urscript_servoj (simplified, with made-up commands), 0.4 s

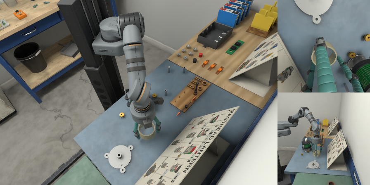R joints 19 52 53 78 -15 57 3, 355 -475 872, 0 0 -100, -100 -2 0, 92. Torso joints 775. Base. Camera 512 -845 1667, -25 57 -78, 96 25 -12
servoj([0.3313, 0.9070, 0.9288, 1.3683, -0.2623, 0.9878, 0.0535])
rq_move(71)
set_torso([0.775])
set_base([0.000, 0.000, 0.0000])

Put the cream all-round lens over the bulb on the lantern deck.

servoj([0.3318, 0.9046, 0.9304, 1.3662, -0.2628, 0.9894, 0.0549])
rq_move(103)
set_base([0.000, 0.000, 0.0001])
